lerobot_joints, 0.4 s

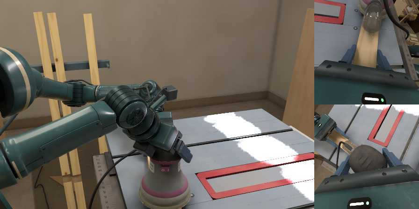R joints 86 -19 -72 46 -91 62 -22, 508 278 130, 9 66 -75, 99 -13 0, 89. L joints -23 60 32 100 -70 75 -64, 397 420 21, 45 -65 -62, -82 -57 0, 59. Torso joints 340. Camera 785 -274 498, -45 81 -38, 88 48 -1
{"right_j1.pos": 86.4, "right_j2.pos": -18.6, "right_j3.pos": -72.0, "right_j4.pos": 46.2, "right_j5.pos": -91.3, "right_j6.pos": 62.0, "right_j7.pos": -22.0, "right_grip.pos": 81, "left_j1.pos": -22.8, "left_j2.pos": 60.5, "left_j3.pos": 32.0, "left_j4.pos": 99.8, "left_j5.pos": -70.1, "left_j6.pos": 74.7, "left_j7.pos": -63.9, "left_grip.pos": 54, "t1.pos": 339.6}

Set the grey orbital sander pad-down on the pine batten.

{"right_j1.pos": 86.7, "right_j2.pos": -18.5, "right_j3.pos": -71.9, "right_j4.pos": 46.3, "right_j5.pos": -91.0, "right_j6.pos": 62.3, "right_j7.pos": -21.9, "right_grip.pos": 72, "left_j1.pos": -22.9, "left_j2.pos": 60.1, "left_j3.pos": 32.4, "left_j4.pos": 100.0, "left_j5.pos": -69.8, "left_j6.pos": 74.8, "left_j7.pos": -64.0, "left_grip.pos": 45, "t1.pos": 339.4}
